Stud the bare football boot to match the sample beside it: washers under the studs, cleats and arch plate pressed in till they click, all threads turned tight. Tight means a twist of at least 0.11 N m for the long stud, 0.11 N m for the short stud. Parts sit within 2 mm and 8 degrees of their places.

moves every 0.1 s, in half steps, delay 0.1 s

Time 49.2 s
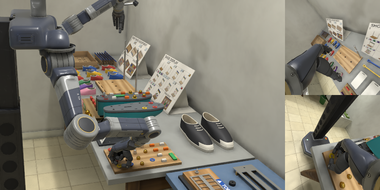C520 R489688553496600502411496546009t517529607i518562608m507544569r490540562l479539556e459624497 L474582771500600499499499400096t515512623i521394624m504394625r487393622l472396602e409571724

R498482499m500500499r500501498
R500472507500502500500
R502466521501504498500i501496499
R507458542501508498500
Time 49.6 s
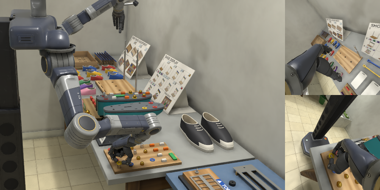C520 R489684554497600502411496546008t517530606i518561608m507543568r490541560l479540554e460622496 L474582771500600499499499400096t515512623i521394624m504394625r487393622l472396602e409572724

R512446563500512500500r500500501
R514438576500514500500e547490527
R515434582500514500500e552486530
R516432585500516500500e554486534
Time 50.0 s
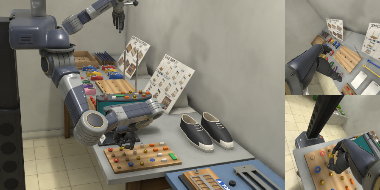C520 R492672569497600502416497554008t517530606i518561609m507543568r490541561l479540554e466621500 L474582771500600499499499400096t515512623i521394624m504394625r487393622l472396602e409571724

R516432585500516500500e556486538
R517432583503516500500e556482542
R517432583503516500500e555476544
R516436585500516500500
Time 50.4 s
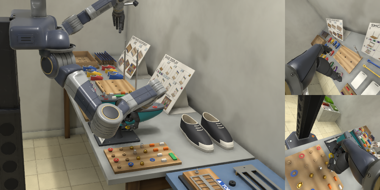C520 R496657587497600502423497564008t517530606i518561609m507543568r490541561l479540554e478618508 L474582771500600499499499400096t515512623i521394624m504394625r487393622l472396602e409572724

R518444589500516500500
R519456594503512500500
R520472600e551474580
R519486604t501502499r500500499e546474590
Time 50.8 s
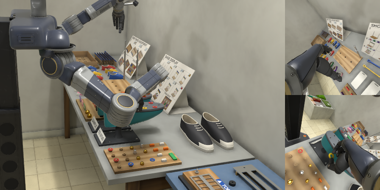C520 R501646608497600502429496571008t517530606i518561609m507543568r490541561l479540554e490612521 L474582771500600500499499400096t515512623i521394624m504394625r487393622l472396602e409571724

R520496606e539476597
R520502603e529480597
R519502597
R515502579
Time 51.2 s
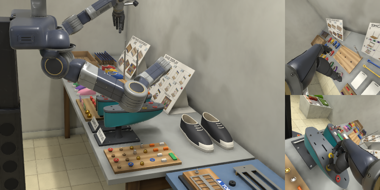C520 R505646631497600502429496571008t518530607i518561609m507543568r490541560l479540554e499607541 L474583771500600499499499400096t515512623i521394624m504394625r487393622l472396602e409572724

R512502555
R509500529
R501500508
hold
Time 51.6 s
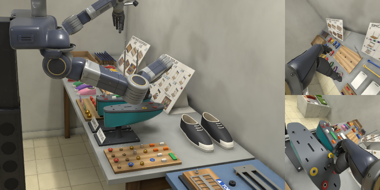C520 R508646642497600503429496571008t518530607i518561609m507543568r490541560l479540554e500604555 L474583771500600499499499400096t515512623i521394624m504394625r487393622l472396602e409571724

R498500496
hold
hold
hold
hold
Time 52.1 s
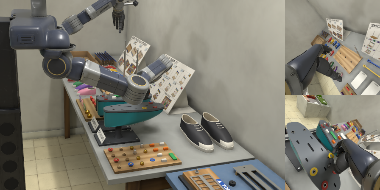C520 R508646642497600503429496571008t518530607i518561609m507543568r490541560l479540554e500605555 L474582771500600499499499400096t515512623i521394624m504394625r487393622l472396602e409571724

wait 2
R500510497
R501522498t500501499i500496497r499500501
R501524498
R500520497
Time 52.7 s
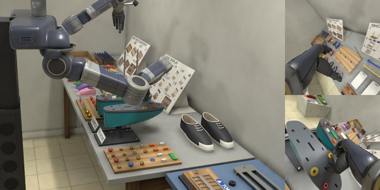C520 R508648642497600503429496571008t518530607i518561609m507543568r490541560l479540554e500606555 L474582771500600499499499400096t515512623i521394624m504394625r487393622l472396602e409571724

R500516497
R500512497
hold
hold
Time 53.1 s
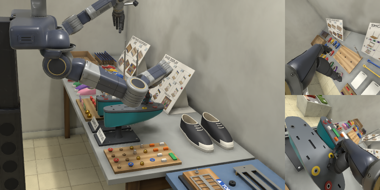C520 R508652643497600503429496571008t518530607i518561608m507543568r490541561l478540554e499608555 L474583771500600499499499400096t515512623i521394624m504394625r487393622l472396602e409571724

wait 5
Ri501497499
Rt500501500i500499500
Rt500499500i500501500
Rt500497500i500502500
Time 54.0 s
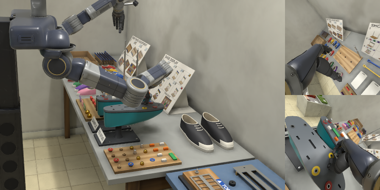C520 R508652643498600503429496571008t518530607i518561608m507543568r490541561l478540554e499608555 L474583771500600499499499400096t515512623i521394624m504394625r487393622l472396602e409571724

Rt500496501i500504500
Rt499495501i499505500
Rt499493502i499506500m500500503r500500502l500500502
Rt499493501m500500504r500499503
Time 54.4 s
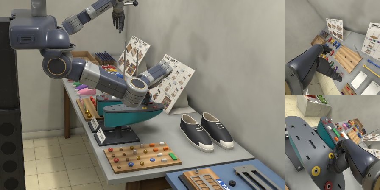C520 R508652643498600503429496571014t518526607i517566608m507543568r490541561l478540554e499608555 L474583771500600499499499400096t515512623i521394624m504394625r487393622l472396602e409571724

Rt499495500m500500505
Rt499497499r500500502l500500502
Rr500500502
Rm500500501r500500502
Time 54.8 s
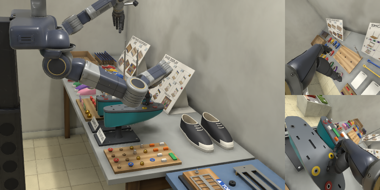C520 R508652643498600503429496571020t517521606i517569608m507543573r490540564l478540557e499608555 L474583771500600499499499400096t515512623i521394624m504394625r487393622l472396602e409571724

R497496498l501500501
R497482498t499500500r500500501e506484502
R498466496500500500500t500502500
R494462481500498500500t501503500l500499501
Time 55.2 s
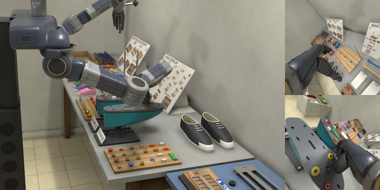C520 R508650643498600503429496571021t516521606i517569608m507543574r490540566l479540558e500606555 L474583771500600499499499400096t515512623i521394624m504394625r487393622l472396602e409571724

R486466461500496500500t501503500
R478474430500492500500
R470486405500490500500
R465494394500490500500e484514412
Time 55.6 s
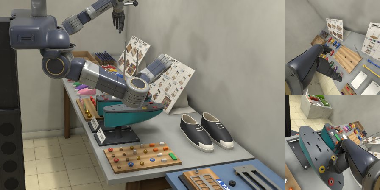C520 R505644632498600502426497568017t517524606i517569608m507543574r490540566l478539559e500605548 L474583771500600499499499400096t515512623i521394624m504394625r487393622l472396602e409571724

R465496391499488502500e477512412
R465494391499488502500e470514415
R465498394499488502500e465514418
R460514400499488502500
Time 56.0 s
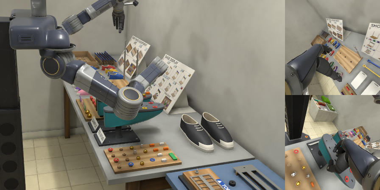C520 R498643609498600503421497562017t517524606i517569608m507543574r490540566l478539559e495609528 L474582771500600499499499400096t515512623i521394624m504394625r487393622l472396602e409571724

R456534407499488502500
R454560427499486502500
R453582452499486502500e452542468
R454596467499488502500e455540477
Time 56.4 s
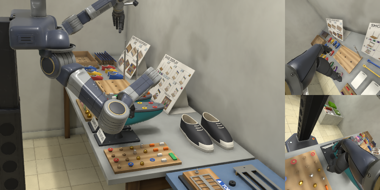C520 R488652592497600502416496554017t517524606i517569608m507543574r490540566l478539559e484616513 L474582771500600499499499400096t515512623i521394624m504394625r487393622l472396602e409571724

R457598474500490500500e456540483
R461594479500490500500e458538490
R467588481500492500500e466530496
R479570488498494499500e477522501
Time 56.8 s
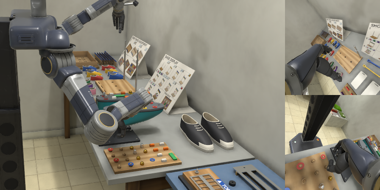C520 R480673587497600502412496547017t517524606i517569608m507543574r490540566l478539559e473624509 L474582771500600499498499400096t515512623i521394624m504394625r487393622l472396602e409571724

R492548494e488516503
R497524498
R500508497
hold
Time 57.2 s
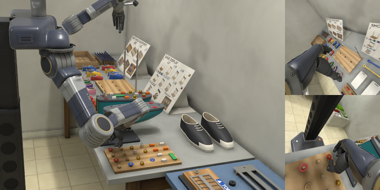C520 R478682586497600501411497545017t517524606i517569608m507543574r490540566l478539559e470628509 L474583771500600499499499400096t515512623i521394624m504394625r487393622l472396602e409572724

hold
hold
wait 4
R494514501
R492528501
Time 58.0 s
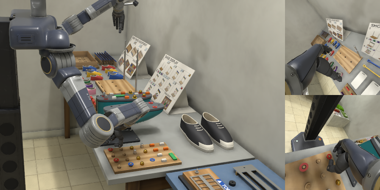C520 R478683586497600501411497546017t517524606i517569608m507543574r490540566l478539559e470628509 L474582771500600499499499400096t515512623i521394624m504394625r487393622l472396602e409571724

R493528503
R497522500
R498512499
R498502499503500500500
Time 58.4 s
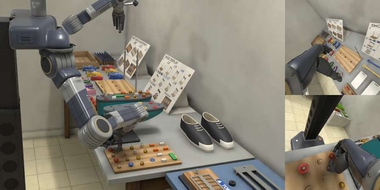C520 R477688586497600501411497546017t517524606i517569608m507543574r490540566l478539559e469630510 L474582771500600499499499400096t515512623i521394624m504394625r487393622l472396602e409571724

hold
hold
Rt500503501i500495500
R498500499t501504501i501495500
Ri501495500
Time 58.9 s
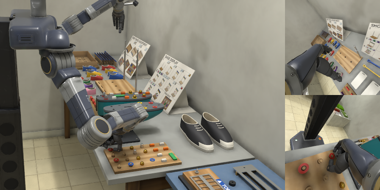C520 R477688586497600502411496546016t517525606i517568608m507543574r490540566l478539559e468630510 L474582771500600499499499400096t515512623i521394624m504394625r487393622l472396602e409571724

Rt501503500i501495500
Ri500495500
Rt500503500i501495500
Rt499500499i500498499
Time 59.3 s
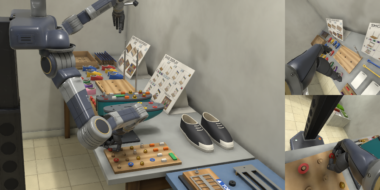C520 R477688586497600502411496546010t518528607i518562608m507543574r490540566l478539559e468630510 L474582771500600499499499400096t515512623i521394624m504394625r487393622l472396602e409571724

Rt499501498i500498498m500500498r500501498l501500498
Rm500500497r500500497
Rt501504499i501496499m500500497l501500497
Rm500500497r500500497
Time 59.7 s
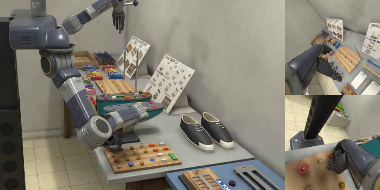C520 R477688586497600502411496546009t517528606i518561608m507543572r490541564l479539558e468630510 L474583771500600499499499400096t515512623i521394624m504394625r487393622l472396602e409571724

Rm500500497l500501498
Rr500501498l500501498
R498500496
R498490496
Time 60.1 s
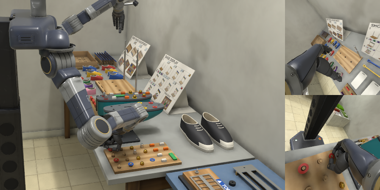C520 R477688586497600502411496546009t518529607i518562609m507543569r490540562l479540555e468630510 L474582771500600499499499400096t515512623i521394624m504394625r487393622l472396602e409571724

R498478499
R500468500500502500500m500501499r500501499
R500460500500504500500
R502440501500508500500e513480492
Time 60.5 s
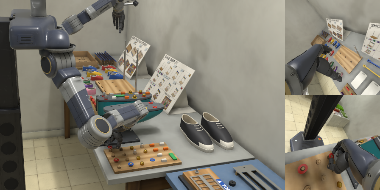C520 R477684586497600502411496546008t518529607i518562609m507544568r490541561l479540554e469630509 L474582771500600499499499400096t515512623i521394624m504394625r487393622l472396602e409571724

R505420503500510500500e519474491
R505408503500510500500e522474493
R504402505500512500500e525472496
R504400508500514500500e528468498
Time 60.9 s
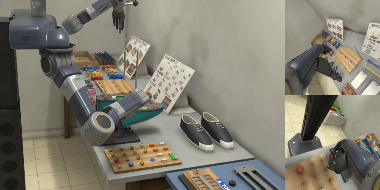C520 R478668587497600502415497552009t518529607i518562609m507544567r490542560l479540554e472625507 L474582771500600499499499400096t515512623i521394624m504394625r487393622l472396602e409572724

R503402512499514502500e532466503
R501412533499514502500e542468520
R499428556500516500500e550470536
R495456580502516501500e553480553
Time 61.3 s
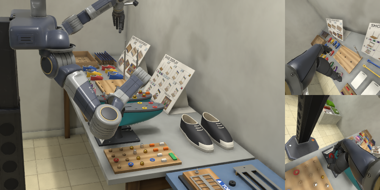C520 R479647591497600502420497561009t518529607i518562609m507544567r490542560l479540554e479618508 L474582771500600499499499400096t515512623i521394624m504394625r487393622l472396602e409571724

R491480592502514501500e550488565
R491498592500514500500e542494569
R492508580501512498500e530500561
R494520550e513508537
